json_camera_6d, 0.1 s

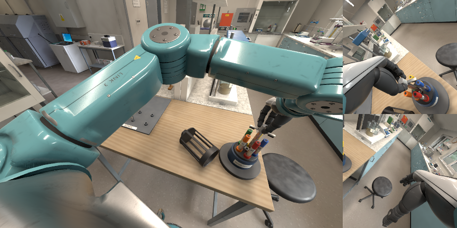R 549 161 118, 0 75 67, 56 -55 62, 96, tips 15 -12 123, 21 106 124, 4 106 125. L 304 44 380, 1 75 67, -37 62 -69, 10, tips 15 -33 124, 24 -58 126, 6 -58 125. Base. Head 34 42. Camera 514, 0 -75 -67
{"right": {"position": [0.549, 0.161, 0.118], "rotation": [-0.830, -0.371, 0.417, 0.558, -0.553, 0.620], "gripper": 0.096, "thumb": [0.015, -0.012, 0.123], "index": [0.021, 0.106, 0.124], "middle": [0.004, 0.106, 0.125]}, "left": {"position": [0.304, 0.044, 0.380], "rotation": [0.928, 0.243, -0.282, -0.372, 0.621, -0.690], "gripper": 0.010, "thumb": [0.015, -0.033, 0.124], "index": [0.024, -0.058, 0.126], "middle": [0.006, -0.058, 0.125]}, "base": [0.000, 0.000, 0.000], "head": [0.592, 0.728]}

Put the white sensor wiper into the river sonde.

{"right": {"position": [0.549, 0.161, 0.119], "rotation": [-0.830, -0.370, 0.417, 0.557, -0.552, 0.620], "gripper": 0.096, "thumb": [0.015, -0.012, 0.123], "index": [0.021, 0.106, 0.124], "middle": [0.004, 0.106, 0.125]}, "left": {"position": [0.304, 0.045, 0.381], "rotation": [0.929, 0.245, -0.279, -0.371, 0.620, -0.692], "gripper": 0.000, "thumb": [0.016, -0.041, 0.122], "index": [0.022, -0.051, 0.123], "middle": [0.006, -0.056, 0.124]}, "base": [0.000, 0.000, 0.000], "head": [0.591, 0.728]}
